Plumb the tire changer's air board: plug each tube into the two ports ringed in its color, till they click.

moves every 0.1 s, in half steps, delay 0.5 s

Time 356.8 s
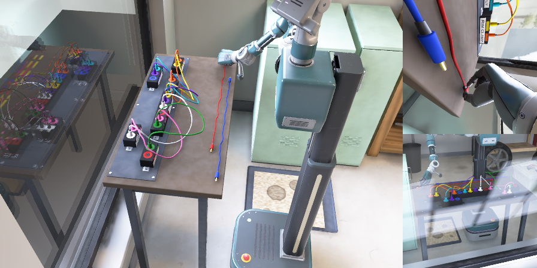C544 R529780678508565575401498513008t516530624i516563626m506543574r490540566l479539560e602684628

hold
Rt504500500
Rt503504500i500498500
R502508498t502506500i500496500
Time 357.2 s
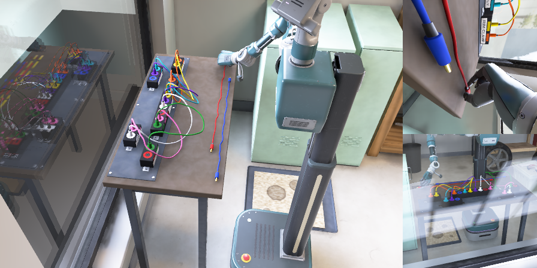C544 R529781678508565576401497513008t513530624i515563625m506543574r490540566l479539560e600685628

hold
Rt502507500i500495500
R504508500t502503500i501494500
Rt503510497i502491497m500500499r500500499l500500499
R504508500t504519492i504482492m500500497r500500497l500500497
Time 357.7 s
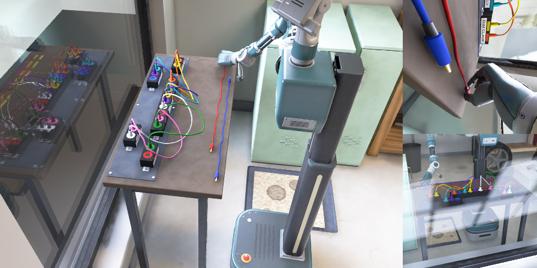C544 R529781678508565576401497513007t513531625i515562625m506543574r490540566l479539560e600685628

Rt505527488i505475488
Rt504524490m500500497r500500497l501500497
Rm500500497r500500497
Rm500500497r500500497l501501498
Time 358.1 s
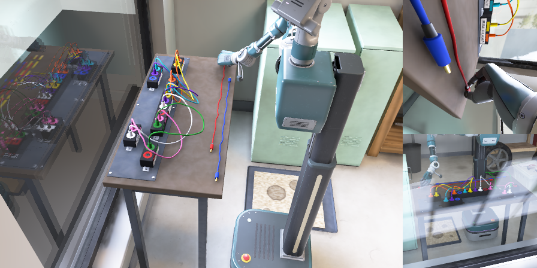C544 R529781678507565576401496513002t513535625i515561626m506543574r490540566l479539560e600685628

Rm500500497r500500497l500500498
hold
Rm500500497r500501497l500500498
hold
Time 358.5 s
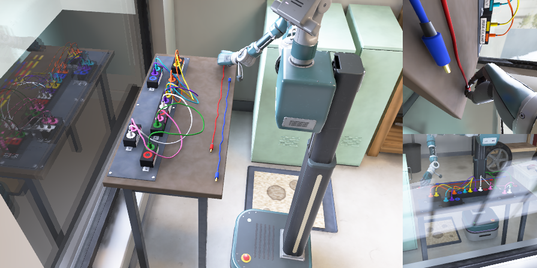C544 R528781679507565576401496513000t514538624i515560625m507544571r490540562l479539556e600685628

Rm500500497l500501498
hold
Rm500501498r499501499l500501499
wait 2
R504498498m500500499r500502499l500501499
R502486498500500500500
R500462498500500500500
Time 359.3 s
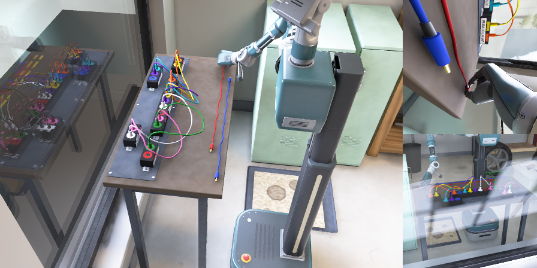C544 R528781679507565576401496513000t514538624i515560625m507544564r490541557l478541552e600685628

R500434498498502500500t502516494i503481493
R502406498490504497500t501509497i502487496
R502388500481502494500
R498380500475502492500t502510497
R498382498475500492500t502511497i502488496
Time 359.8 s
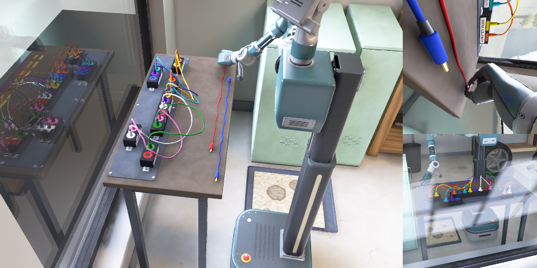C544 R529780679507565575401496513000t514538624i516560625m507545563r490543556l478542551e601685628

R489388491473500493500t502512496
R480392476473500491500
R466404457469498491500
R447438427467496489500
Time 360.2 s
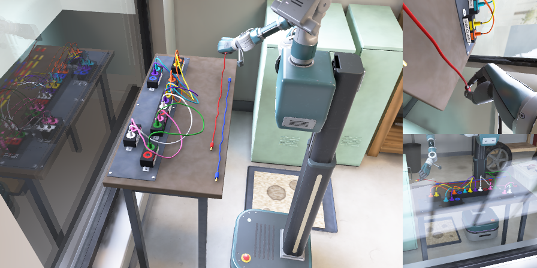C544 R529761679511571569401501515001t513536624i516560625m507545563r490543556l478542551e612679624

R430472404463494490500t502513496i502487495
R423496391463492490500t502515495i503484494
R423498393463492490500t502512496i502488496
R423498391461490492500
